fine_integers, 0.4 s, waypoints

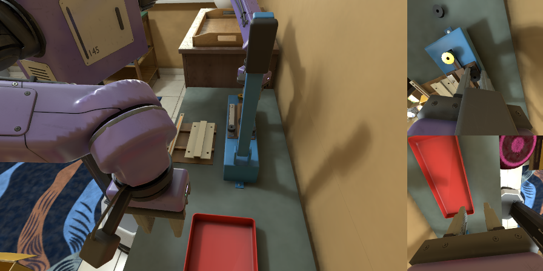R 487 -338 185, 0 0 -100, -96 -28 0, 40. L 508 177 105, 0 0 -100, 94 -33 0, 24. Base. Camera 624 -451 524, -32 67 -67, 92 40 -4
48688,-33771,18495,25092,-18878,-58,3994,50797,17656,10516,25648,18123,-8,2357,0,0,0

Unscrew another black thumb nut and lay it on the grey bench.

48700,-33779,18530,25096,-18881,-58,3994,50765,17641,11198,24547,19590,0,1895,24,0,-14
